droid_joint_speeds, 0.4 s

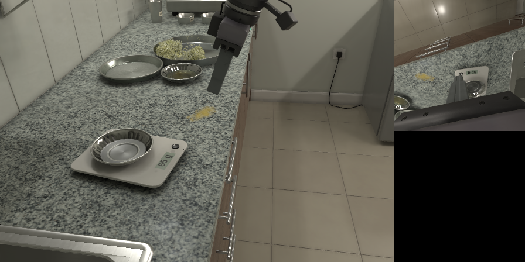R joints 8 53 66 -12 49 -17, 701 -91 178, 33 -3 -94, 7 100 -1, 0. Torso joints 278. Camera 604 545 478, 18 -83 -53, -98 -19 -5

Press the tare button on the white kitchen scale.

[0.00, 0.60, -0.64, 0.13, -0.45, 0.20, 1.00, 0.000]
